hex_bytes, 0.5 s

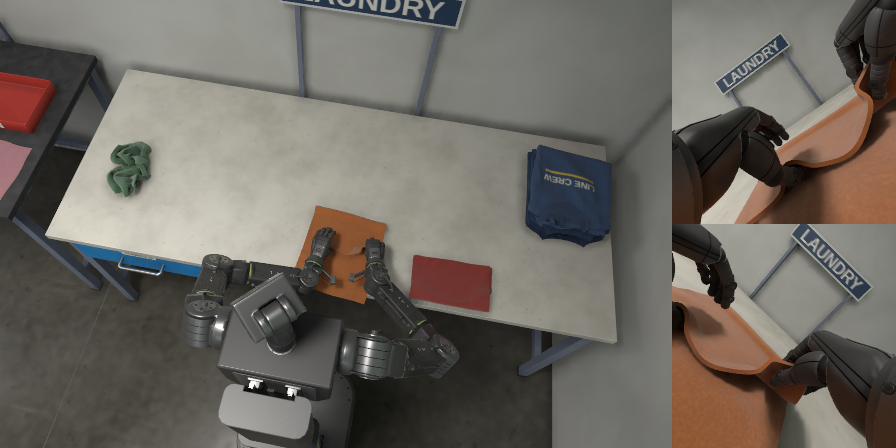R 149 1627 738, 0 87 50, 1 -50 87, 0, tips 15 33 106, 19 47 107, 4 44 107, -11 38 103, -23 40 92. L 18 1632 764, 30 72 62, -15 68 -71, 41, tips 13 -13 105, 17 -66 105, 3 -66 105, -10 -66 102, -23 -68 91. Base. Camera 2467, 2 89 45, 100 -2 0

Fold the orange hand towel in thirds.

800800800800800800FE580080080080080080080080080080080080080080080072B7B47DC7F67F784075E7FE80D8008007F08008008008008007F1800800800800800800800
